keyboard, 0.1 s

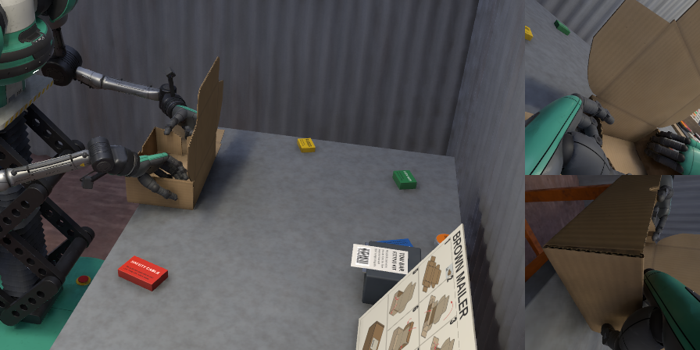R -173 908 1364, 72 68 -16, 21 2 98, 19, tips 15 36 121, 20 71 126, 4 69 124, -13 65 122, -28 66 109. L -172 872 1593, -17 12 -98, -98 -1 17, 51, tips 22 -1 125, 18 -91 126, 7 -44 73, -9 -40 65, -21 -39 58. Base. Camera 1727, 2 53 85, 100 -4 0

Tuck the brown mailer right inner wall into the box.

R> r2 s1 i4 l1 x17 thumb 0 3 0 index 0 -3 -1 middle 0 -4 0 ring 0 -4 -1 little 0 -2 0 L> z2
